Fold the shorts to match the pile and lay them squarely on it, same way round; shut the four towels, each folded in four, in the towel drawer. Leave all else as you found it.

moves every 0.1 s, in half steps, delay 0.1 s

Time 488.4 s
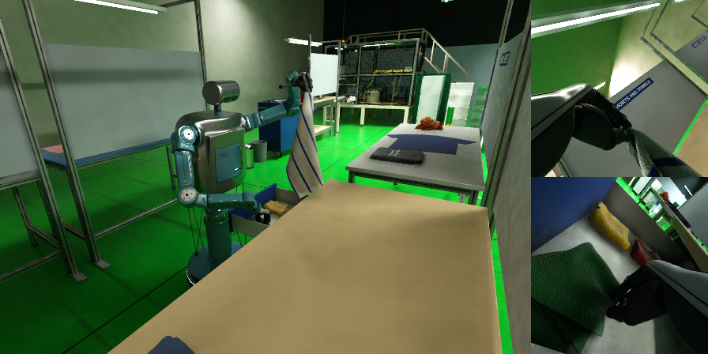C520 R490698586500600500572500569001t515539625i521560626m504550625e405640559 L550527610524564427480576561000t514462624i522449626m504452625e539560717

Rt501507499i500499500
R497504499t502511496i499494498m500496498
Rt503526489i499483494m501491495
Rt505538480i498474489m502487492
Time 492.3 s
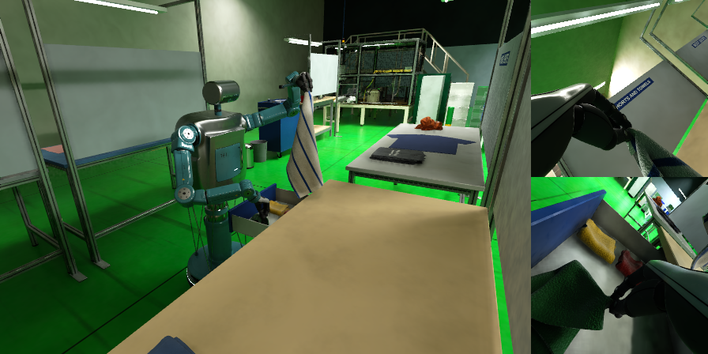C520 R490682586502600502573497568000t514545625i522560626m504543624e404637554 L550527610524564427480576561000t514462624i522449626m504452625e539560717

R500474500
R499464498
R499462498501502497500
R498460501
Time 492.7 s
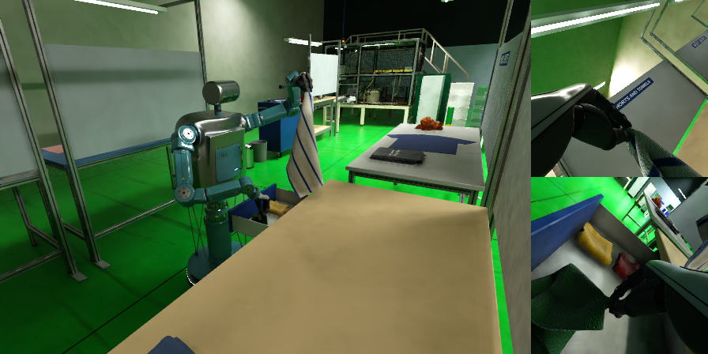C520 R490676586503600502573497568000t514545625i522560626m504543624e404636553 L550527610524564427480576561000t514462624i522449626m504452625e539560717

R498456501
R500452500
R499448498502502499500
R499444498
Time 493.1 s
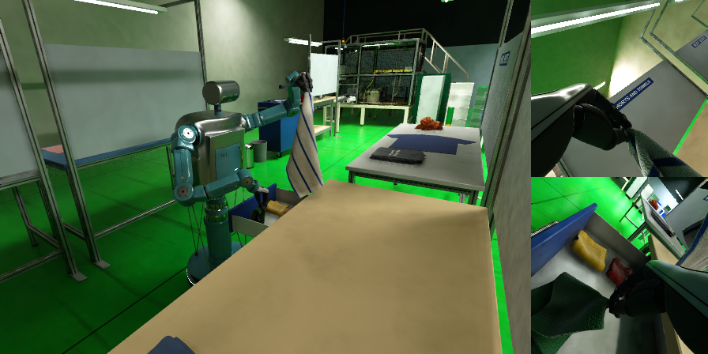C520 R490667586504600502573496568000t514546625i522560626m504543624e404634551 L550527610524564427480576561000t514462624i522449626m504452625e539560717

R500440500502502499500
R500436500
R500434500502502499500
R500430500
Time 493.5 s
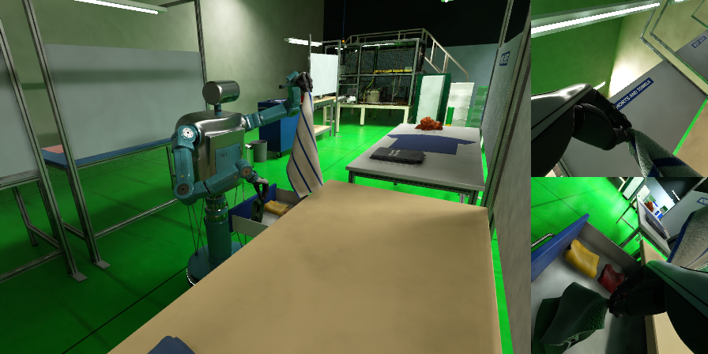C520 R490654586505600503574494567000t514546625i522560626m504543624e407631548 L550527610524564427480576561000t514462624i522449626m504452625e539560717

R499426498502502499500
R498424501503506496500
R500424500506510493500
R499424498505512491500
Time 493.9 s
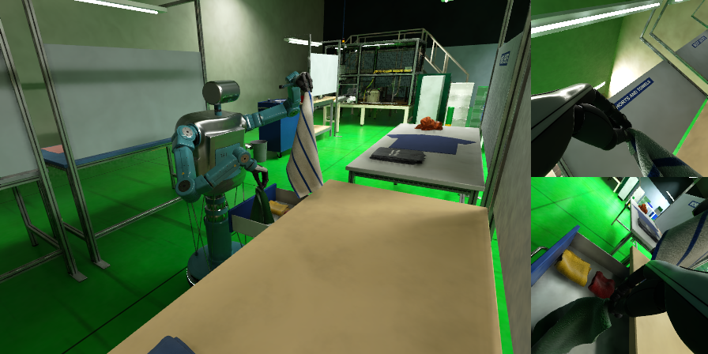C520 R490638586507600505577491564000t514546625i522560626m504543624e410626544 L550527610524564427480576561000t514462624i522449626m504452625e539560717

R500422496505512491500
R502422495506514490500
R504424494506514490500
R504424494506514490500
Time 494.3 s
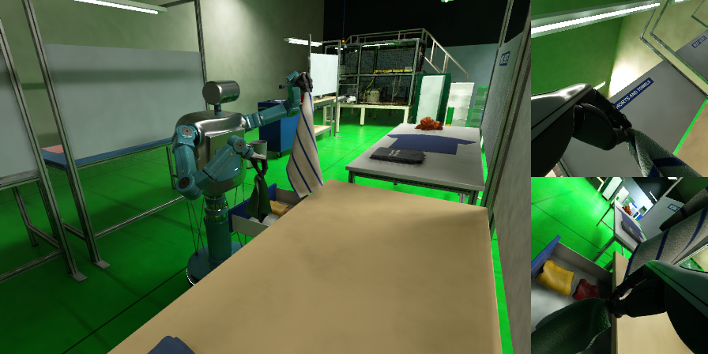C520 R490622585515599508581483556000t514546625i522560626m504543624e413621542 L550527610524564427480576561000t514462624i522449626m504452625e539560717

R506424493506514490500
R507424492506514490500
R507424492505514491500
R508424489506516488500m501490493
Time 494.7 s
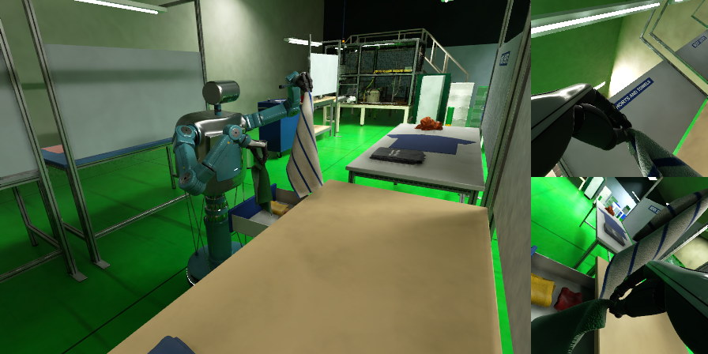C520 R492606584522597510585475546000t514546625i522560626m504544624e417615539 L550527610524564427480576561000t514462624i522449626m504452625e539560717

R509426487506516488500e524472495
R512428483507518488500
R516430483507520486500
R521442479506520484500t506538479
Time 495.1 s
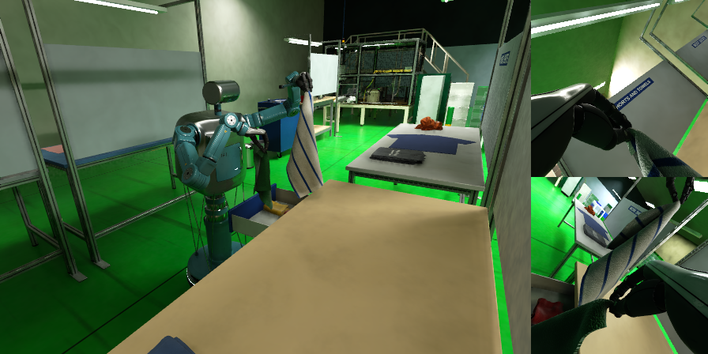C520 R495590581532594511588466534000t515546625i522560626m505544624e422609538 L550527610524564427480576561000t514462624i522449626m504452625e539560717

R526452476505520482500
R537460471505522482500
R549464468503522483500
R556470464503520483500i497472487
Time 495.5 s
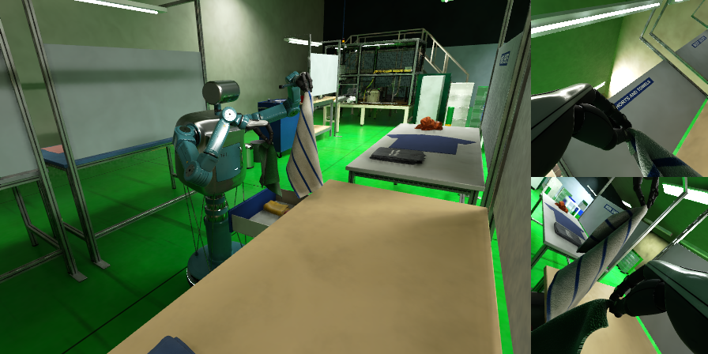C520 R502580575545589509587454519000t515546624i523560626m505544624e425605537 L550527610524564427480576561000t514462624i522449626m504452625e539560717

R560476463501518484500
R562482462501520484500
R563486466503520483500
R564494467501518484500
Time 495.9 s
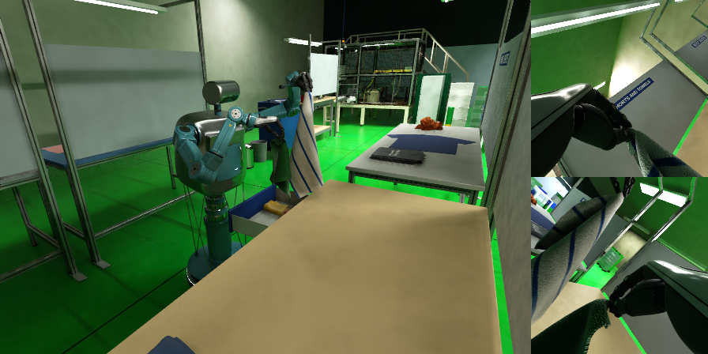C520 R515575567555583503583445506000t514546624i523560626m505544624e429604539 L550527610524564427480576561000t514462624i522449626m504452625e539560717

R567500468500514487500
R568502470498512487500
R569500472498510487500
R570502475498510487500
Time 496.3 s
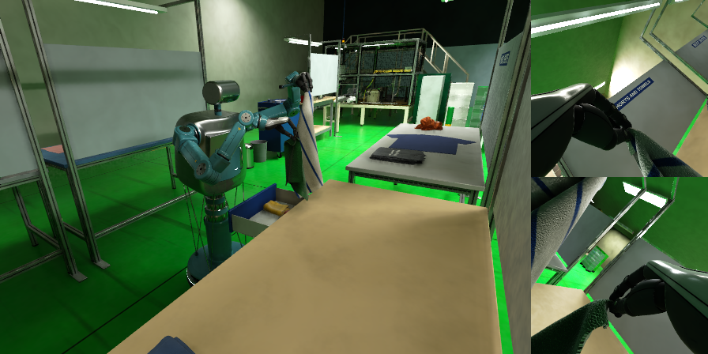C520 R530574561563578498578437498000t514546624i523560626m505544624e435605543 L550527610524565427480576561000t514462624i522449626m504452625e539560717

R570502480499510489500
R567504483498510490500
R564504485498510490500
R560506487499508489500e522488514
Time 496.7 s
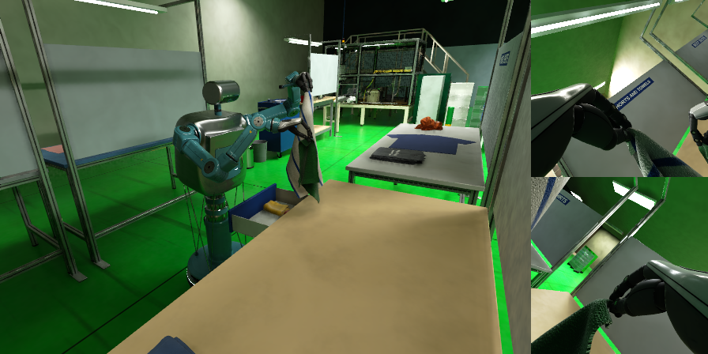C520 R545575556568573492573432493000t514547624i523560626m505544624e441605548 L550527610524564427480576561000t514462624i522449626m504452625e539560717

R558506488500508491500e516474501
R553506490498506492500e516472501
R549506492498506492500e521482512
R546506494499506494500
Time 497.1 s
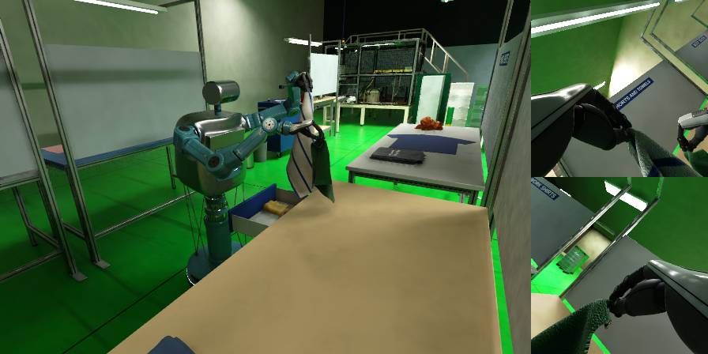C520 R557576554572569489568427490000t514547624i523560626m505544624e446601550 L550527610524565427480576561000t514462624i522449626m504452625e539560717

R541506494499506494500
R538506495499504494500
R536506496500504496500
R531504496500504496500
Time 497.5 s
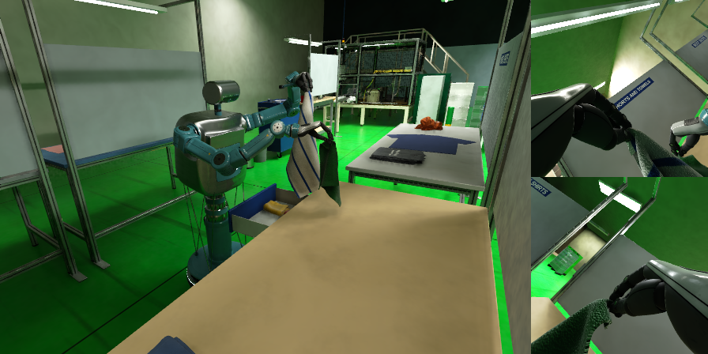C520 R566577552574566486565425488000t514547624i523560626m505544624e451599554 L550527610524564427480576561000t514462624i522449626m504452625e539560717

R525504497500504496500
R514504498
hold
hold
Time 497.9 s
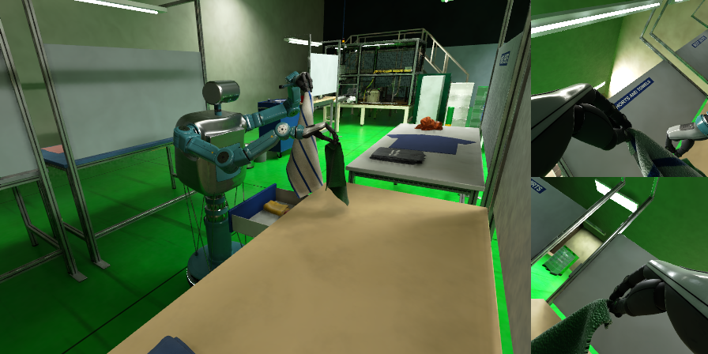C520 R570578552575564484563423487000t514547624i523560626m505544624e454598558 L550527610524564427480576561000t514462624i522449626m504452625e539560717

hold
hold
hold
hold
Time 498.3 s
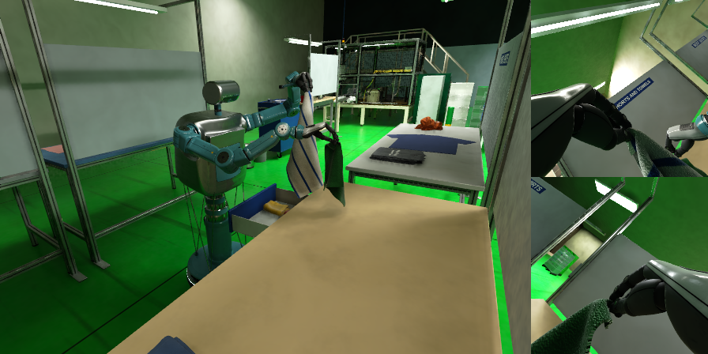C520 R570578552575564484563423487000t514547624i523560626m505544624e454598558 L550527610524564427480576561000t514462624i522449626m504452625e539560717

hold
hold
hold
hold
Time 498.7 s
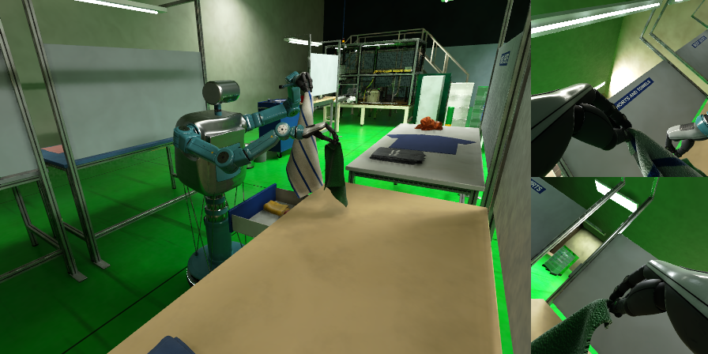C520 R570578552575564484563423487000t514547624i523560626m505544624e454598558 L550527610524564427480576561000t514462624i522449626m504452625e539560717

hold
hold
hold
hold
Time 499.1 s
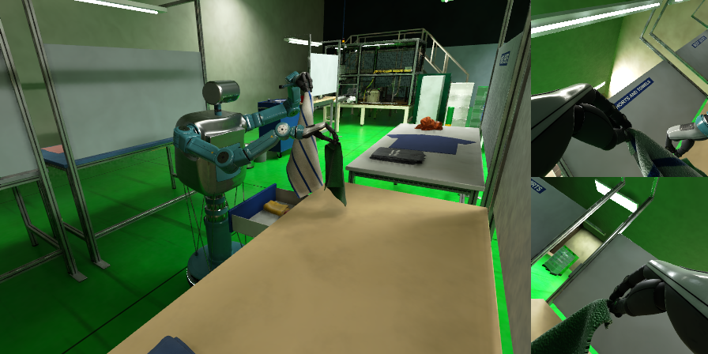C520 R570578552575564484563423487000t514547624i523560626m505544624e454598558 L550527610524564427480576561000t514462624i522449626m504452625e539560717

hold
hold
hold
hold
